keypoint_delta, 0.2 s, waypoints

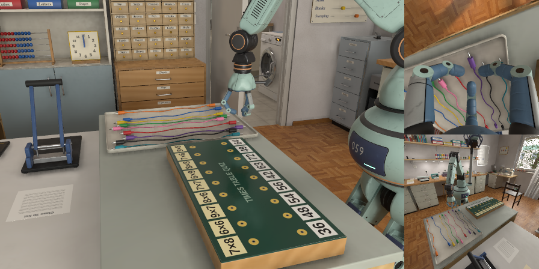R 135 374 1145, 0 100 0, -55 0 -83, 28, tips 0 -22 133, 19 11 133, -19 11 133. Base. Camera 436, 0 37 93, 100 0 0

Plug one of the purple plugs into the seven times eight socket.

R500503500503501505498501498t500500500i500500500m500500500 B500500500
